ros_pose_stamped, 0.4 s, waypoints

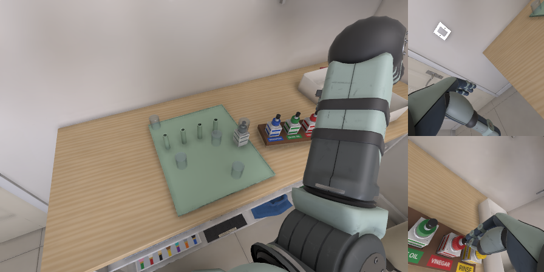R 341 -698 140, 0 0 -100, 70 -71 0, 0, tips 12 34 104, 20 39 104, 5 41 105, -8 35 51. L 457 325 204, 0 0 -100, -100 0 0, 81, tips 13 10 103, 18 -89 104, 3 -89 105, -11 -90 102. Base. Head -33 48. Camera 119 -44 599, 56 -36 -75, -54 -84 0
right_pose: {position: {x: 0.3413, y: -0.6985, z: 0.1404}, orientation: {x: 0.925, y: 0.379, z: 0.000, w: 0.003}}
right_gripper: {position: 0.0000}
right_thumb: {thumb_x: 0.0119, thumb_y: 0.0337, thumb_z: 0.1040}
right_index: {index_x: 0.0197, index_y: 0.0390, index_z: 0.1045}
right_middle: {middle_x: 0.0051, middle_y: 0.0410, middle_z: 0.1048}
right_ring: {ring_x: -0.0083, ring_y: 0.0348, ring_z: 0.0511}
left_pose: {position: {x: 0.4571, y: 0.3252, z: 0.2039}, orientation: {x: 0.707, y: -0.707, z: -0.001, w: 0.000}}
left_gripper: {position: 0.0806}
left_thumb: {thumb_x: 0.0126, thumb_y: 0.0103, thumb_z: 0.1033}
left_index: {index_x: 0.0177, index_y: -0.0890, index_z: 0.1043}
left_middle: {middle_x: 0.0034, middle_y: -0.0895, middle_z: 0.1053}
left_ring: {ring_x: -0.0106, ring_y: -0.0901, ring_z: 0.1021}
base: {forward: 0.0000, left: 0.0000, turn_left: 0.000}
head: {pan: -0.574, tilt: 0.845}

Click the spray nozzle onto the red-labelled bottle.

right_pose: {position: {x: 0.3419, y: -0.6993, z: 0.1355}, orientation: {x: 0.924, y: 0.379, z: 0.018, w: 0.048}}
right_thumb: {thumb_x: 0.0129, thumb_y: 0.0373, thumb_z: 0.1032}
right_index: {index_x: 0.0193, index_y: 0.0403, index_z: 0.1045}
right_middle: {middle_x: 0.0050, middle_y: 0.0393, middle_z: 0.1040}
right_ring: {ring_x: -0.0083, ring_y: 0.0342, ring_z: 0.0505}
left_pose: {position: {x: 0.4570, y: 0.3254, z: 0.2039}, orientation: {x: 0.707, y: -0.707, z: -0.001, w: 0.001}}
base: {forward: 0.0000, left: 0.0001, turn_left: 0.000}
